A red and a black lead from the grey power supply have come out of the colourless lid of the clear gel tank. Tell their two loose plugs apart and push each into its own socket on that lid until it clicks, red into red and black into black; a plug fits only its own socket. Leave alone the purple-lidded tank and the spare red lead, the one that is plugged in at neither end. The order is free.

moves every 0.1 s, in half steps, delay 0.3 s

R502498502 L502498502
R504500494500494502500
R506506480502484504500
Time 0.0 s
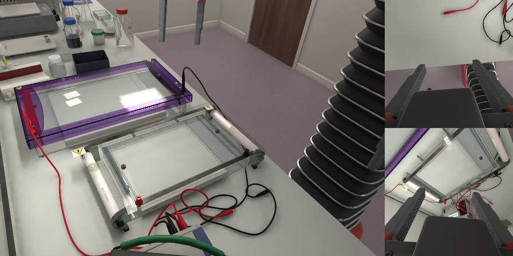C539 R495574421496592461597494475080e532531477 L575576310500600500449500586080e617514335

R511516458504466508500e487484472
R519526432506446514500e485480452
R524534411508428520500e487476432
R532536399511418524500
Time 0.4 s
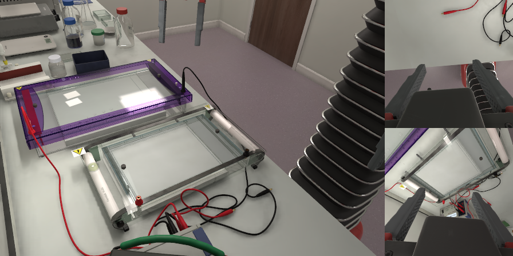C539 R495575419497592461598495479080e532531476 L575576310500600500449500586080e617513335

R538538393511414528500
R542534397513414532467e514494392 Le496498500
R546534401515414534500e524502389 Le496496500
R546530405515416536460e532510387 Le494496500
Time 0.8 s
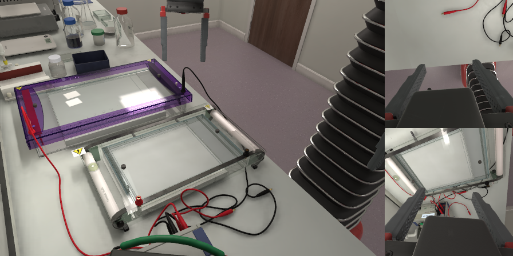C539 R498581406502594465599504516080e530527467 L575576310500600500449500586080e617514335

R544528407517418536460e538504389 Le496496500
R544530409519420536461
R546528411519420536500e550502393 Le494498498
R548528413519420538500e556510395 Le494498500
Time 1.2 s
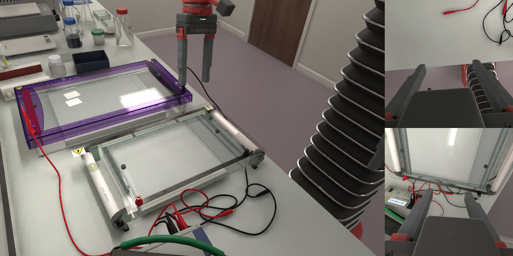C539 R505586390500596473579517559047e534527451 L575576310500600500449500586080e617513335

R548526411519420538500e562520399 Le494498500
R546524411519420538500e566518401 Le494498498
R548524411519420540500e568518405 Le494500500
R548524411519420540500e570520411 Le494498500
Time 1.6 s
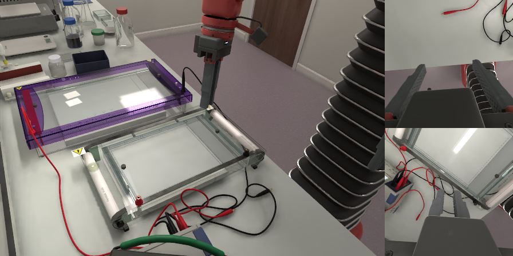C539 R512591375491598481542521588015e541527434 L575576310500600500449500586080e617513335

R548522413519420540500e574520418
R546522415519422540500e570520425
R540520427517432536500e563514437 Le494496500
R533514441513446528500e551512453 Le494492498
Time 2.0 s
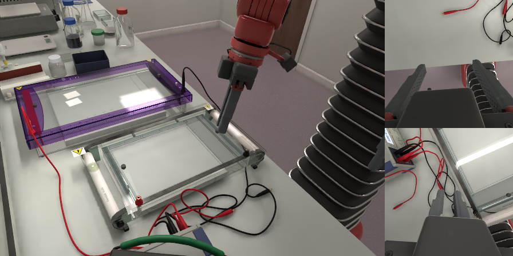C539 R520596359477596485490514599015e554531417 L575576310500600500449500586080e617513335

R523510466508464520500e535512469
Re516510484
hold
hold
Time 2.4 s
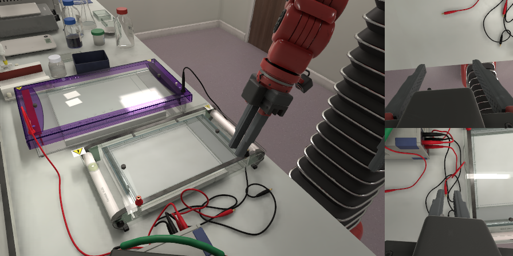C539 R526599349467593484460502592015e562532409 L575576310500600500449500586080e617513335

hold
hold
hold
hold
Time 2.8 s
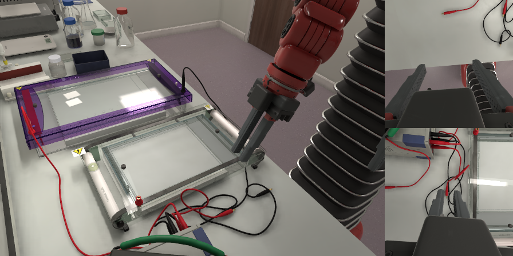C539 R526599348465592482455500589015e564534408 L575576310500600500449500586080e617513335

hold
R502494506
hold
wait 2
R500496504
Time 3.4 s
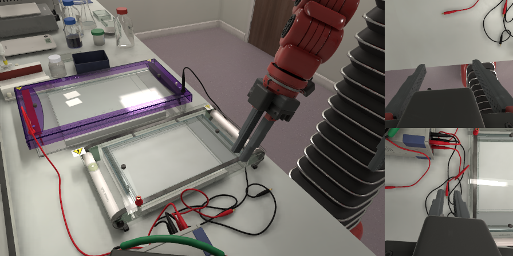C539 R527599348465592482455500589015e564534408 L575576310500600500449500586080e617513335

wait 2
R500500504 L502500504
R500508504e498512496 L502508504e496510500
R500522504e498526496 L502522504e494526498
R502538504e498540496 L500538504e494540500
R502552502e498552496 L500552502e494552500
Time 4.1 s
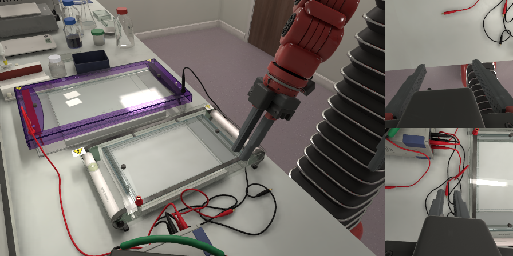C539 R527599348465592482455500589015e564534408 L575576310500600500449500586080e617513335

R502568502e498564496 L500566502e496562500
R502566504e498566496 L502564504e496564500
R502564504e498566496 L502564504e496564500
R500556504e498558496 L502556504e496558500
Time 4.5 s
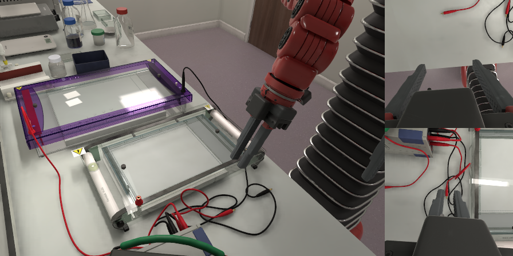C539 R527607348465592482455500589015e564541408 L575584310500600500449500586080e617521335

R500556504e498560496 L502558504e496560500
R500556504e498560496 L502556504e496558500
R502558504e498562496 L502558504e496562500
R502560504e498562496 L500558504e494562500
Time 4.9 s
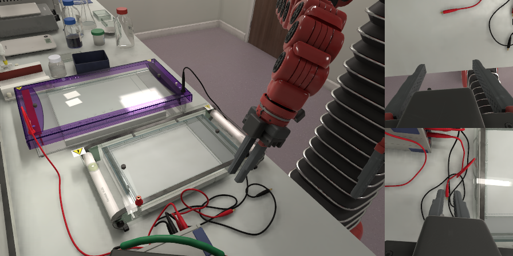C539 R526617348465592482455500589015e564551408 L575594310500600500449500586080e617531335

R500560504e498564496 L500560504e496562500
R500560504e498562496 L500558504e494560500
R500558504e498562496 L502558502e496558500
R502552504e498558496 L502552502e496556500
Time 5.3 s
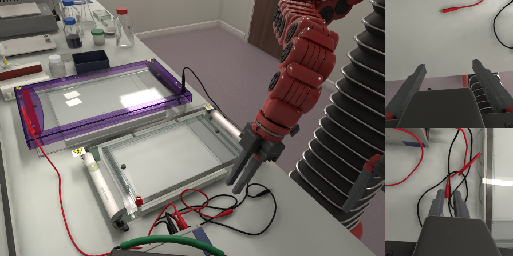C539 R527627348465592482455500589015e564561408 L575604310500600500449500586080e617541335

R502540504e500548494 L502540502e494548498
R500524502e498532496 L500524504
R500510502e498516496
Re498506496
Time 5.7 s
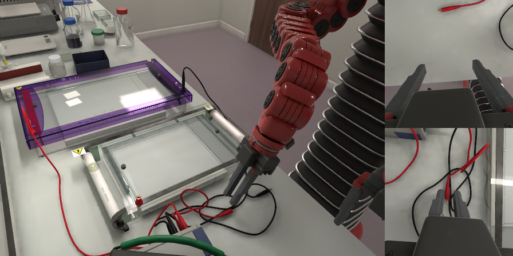C539 R527635348465592482455500589015e564568408 L575612310500600500449500586080e617548335

hold
hold
R502510502500498498500
R502520500502494498500
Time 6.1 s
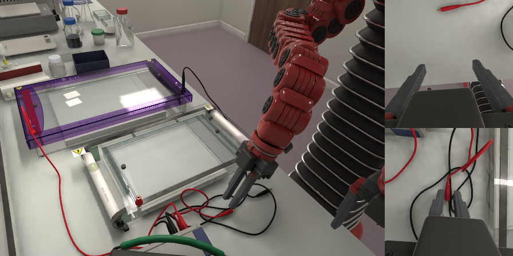C539 R526637348465592482455500589015e564572408 L575614310500600500449500586080e617552335

R504534498502492498500
R504540498502490498500
R502542500
R500536502
R500526502
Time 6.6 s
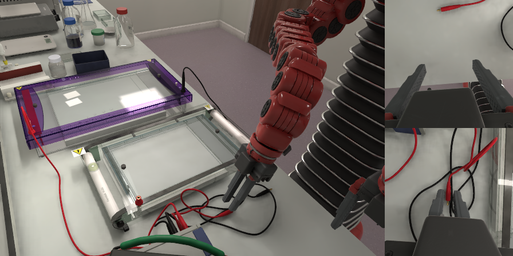C539 R527640347466592482453500588015e564573408 L575614310500600500449500586080e617552335

R502516502
R502508504
hold
hold
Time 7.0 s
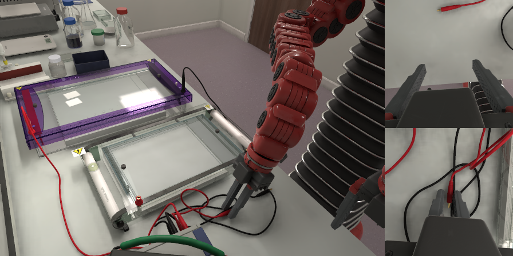C539 R527646347467593482450499587015e564576407 L575614310500600500449500586080e617552335

R500504504500500498500
R500502504500500498485
hold
hold
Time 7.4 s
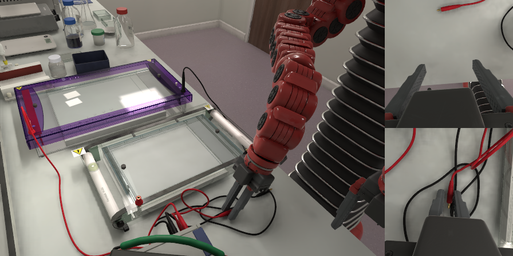C539 R527647347467593481450500587015e564576407 L575614310500600500449500586080e617552335

hold
hold
hold
R502496502
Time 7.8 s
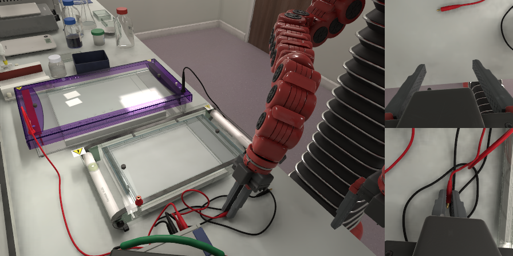C539 R527647347467593482450500587009e563576407 L575614310500600500449500586080e617552335

R502486502
R502476502
R502468504
R502472504
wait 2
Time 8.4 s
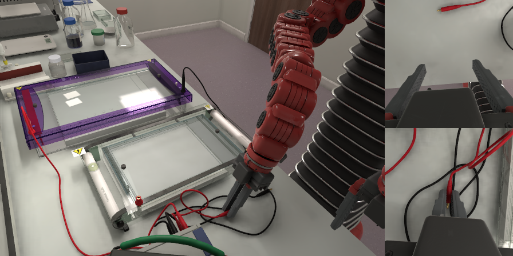C539 R527645347468593481450500586009e563576407 L575614310500600500449500586080e617552335

hold
hold
R500496504
R500496506500498500509
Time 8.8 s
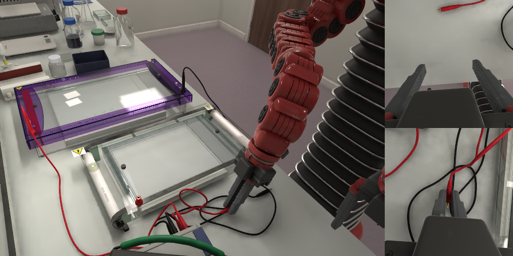C539 R527643347468593481450500587009e563574408 L575614310500600500449500586080e617552335

R500490508508490502500
R500482514516478506500
R498468522530458509500e506480478 Le496496500
R501458532542442511500e511480474
R499452540552430511509e513478470 Le498500500
R497448544556424511500e515462468 Le498500500
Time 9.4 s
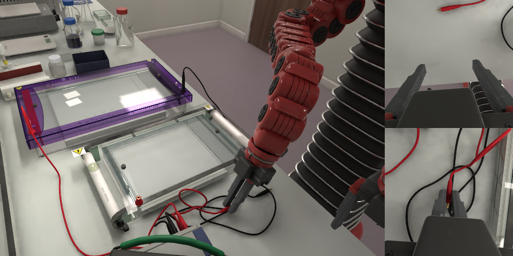C539 R527642347468593483446497584009e563573407 L575614310500600500449500586080e617552335

R497446546558422509500e515458472
R495448550558420507500e515454476
R493448554558420505500e516464482 Le496498498
R493452558558420503500e514466486
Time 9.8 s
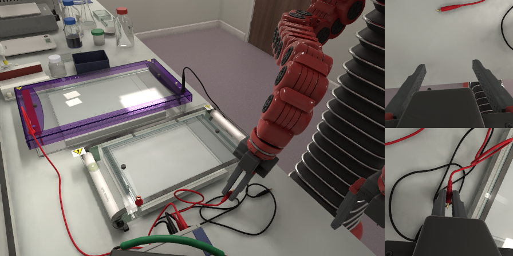C539 R526635352466594494422475558010e565569404 L575614310500600500449500586080e617552335

R493456562558422501500e512474494
R493460564558422497500e508468502
R495468568560422493500e506476506
R497474570560422487500e500480514
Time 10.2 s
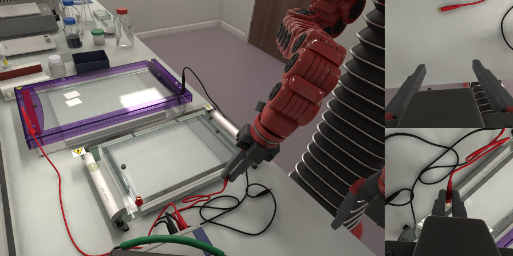C539 R525628360462592508408462510010e567564402 L575614310500600500449500586080e617552335

R498482574560424483500e498482514
R500492576560428479500e496492512
R499506570554440479500e496506504
R499518556544454483500e498514500
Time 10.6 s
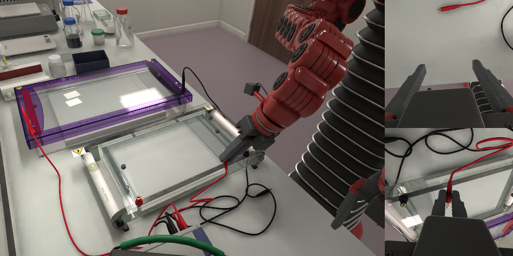C539 R524623370459589519414469460010e568560404 L575614310500600500449500586080e617552335

R495524540530472493500
R491526526520486502500
R488526520512494508500
R488524516508498508500
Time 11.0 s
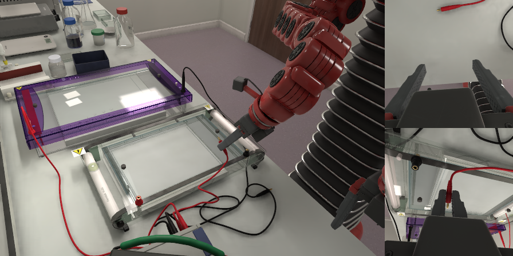C539 R524623381459585532434496425010e568560406 L575614310500600500449500586080e617552335

R490522514506498508500
R490516512506500506500
hold
hold
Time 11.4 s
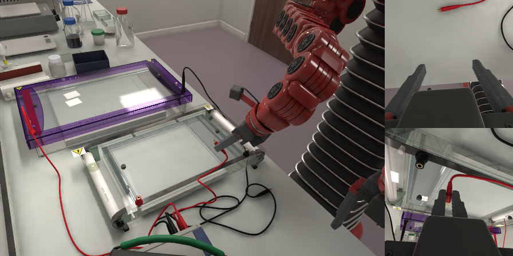C539 R522627383455582536437500422010e569562405 L575614310500600500449500586080e617552335

hold
hold
hold
hold
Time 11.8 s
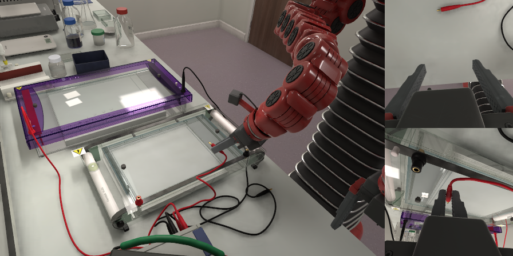C539 R521629384453580538437500422010e570563404 L575614310500600500449500586080e617552335

R500492502498500502490
R496486496494504502500
R476486479480514508500
R455492457462528515500
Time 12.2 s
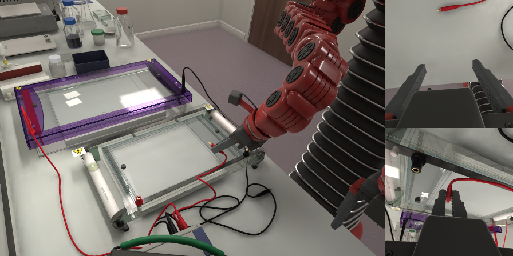C539 R521629384453580538437500422010e570563404 L575614310500600500449500586080e617552335

R435502437442542521500
R424508426428552524500
R422504424420556522500
R424498428418556518500e462566513 Le496498498
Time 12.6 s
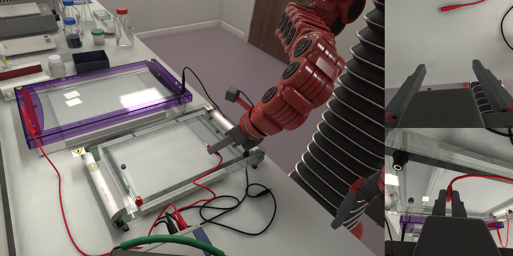C539 R515628379453582531429485432009e567563403 L575614310500600500449500586080e617552335

R430492429416554516500e468572515
R429486437416556512500
R433476441414556510500
R437472445414554508500
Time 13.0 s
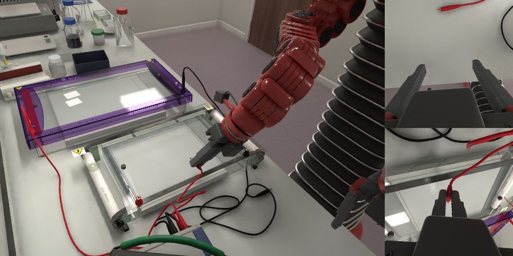C539 R505629368451586513417458463009e562568403 L575614310500600500449500586080e617552335

R439464445412554506500
R439462447412554506500
R441460447412552504500
R443462447410550504500
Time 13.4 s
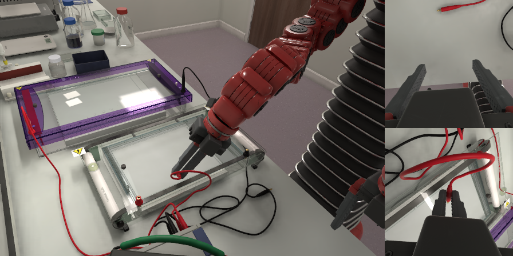C539 R495626358448585489415449510009e558578405 L575614310500600500449500586080e617552335

R441460451406546504500
R443460453404542506500
R449470461410536506500
R457478471422528508500
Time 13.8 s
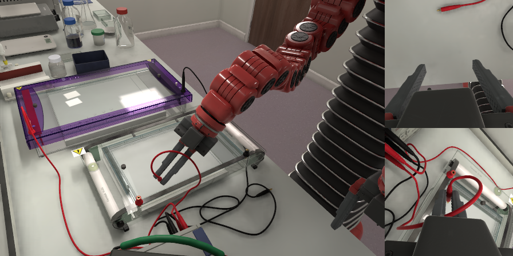C539 R486621349440573468425463555009e556586408 L575614310500600500449500586080e617552335

R474488481444518507500
R486498490466510505500
hold
R498500500
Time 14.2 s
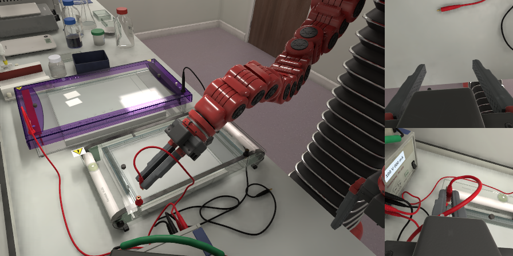C539 R477617342430551450439495579009e556599412 L575614310500600500449500586080e617552335

hold
R500500502498500500500
hold
hold
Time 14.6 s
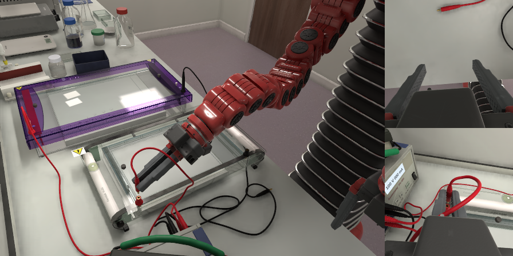C539 R476617341428547448441500581009e557602412 L575614310500600500449500586080e617552335

hold
hold
R502502504
R502506502
R502510502
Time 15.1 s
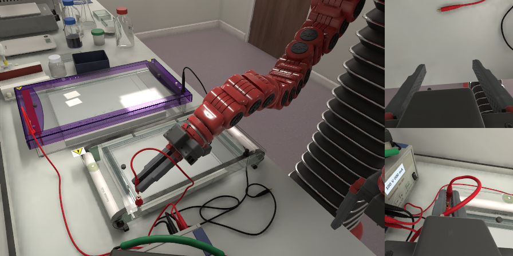C539 R476617341429546448441500581009e557602413 L575614310500600500449500586080e617552335

R502512502
R502512504
R502514504
R500512504
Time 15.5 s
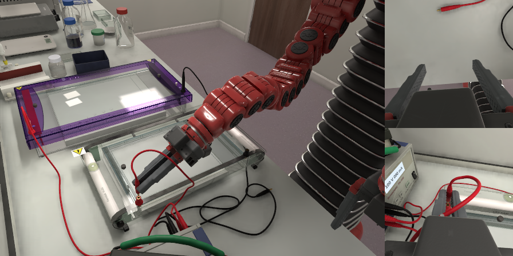C539 R476619341429546448441500581009e557603413 L575614310500600500449500586080e617552335

R500512502
R500514502
R500516502
R500520502
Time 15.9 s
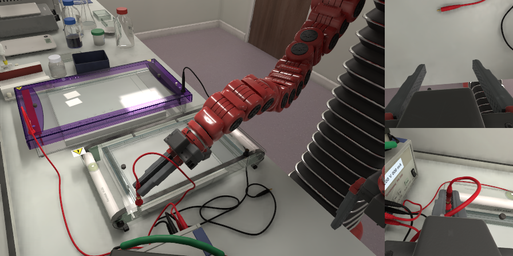C539 R477621341428546448441500581009e557605413 L575614310500600500449500586080e617552335

R500522502 L500498502
R500526502
R500528502
hold
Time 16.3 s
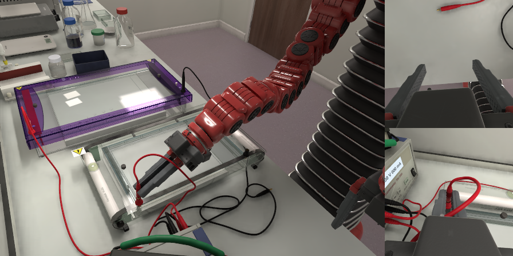C539 R477622341428545447441500581009e557606413 L575614310500600500449500586080e617552335

R500520502
hold
hold
R500512502502500496500
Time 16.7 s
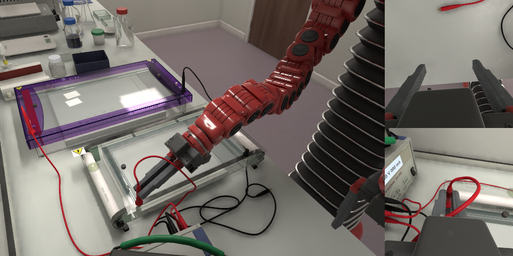C539 R477623341427544447441500581009e558607414 L575614310500600500449500586080e617552335

R502504504500500498511
R502502504500500500500
hold
hold
